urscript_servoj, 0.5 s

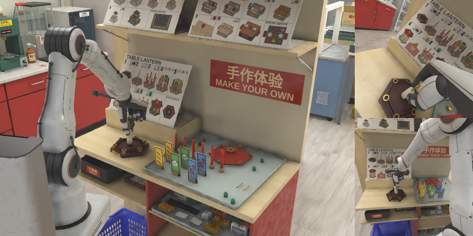R joints 2 14 116 -10 15 6, 659 -7 105, 0 2 -100, 99 -10 0, 8, tips 21 46 176, 23 86 178, 10 64 89, -15 61 80, -31 60 72. Torso joints 536. Base. Camera -814 -572 831, 90 21 -39, 22 -97 0
servoj([0.0419, 0.2437, 2.0269, -0.1717, 0.2599, 0.0983])
rq_move(240)
set_thumb([0.021, 0.046, 0.176])
set_index([0.023, 0.086, 0.178])
set_middle([0.010, 0.064, 0.089])
set_ring([-0.015, 0.061, 0.080])
set_little([-0.031, 0.060, 0.072])
set_torso([0.536])
set_base([0.000, 0.000, 0.0000])

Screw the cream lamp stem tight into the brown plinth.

servoj([-0.0714, 0.2639, 2.0116, -0.9758, 0.5111, 1.2113])
rq_move(255)
set_thumb([0.026, 0.074, 0.166])
set_index([0.027, 0.057, 0.167])
set_little([-0.030, 0.059, 0.073])
set_base([0.000, 0.000, -0.0001])
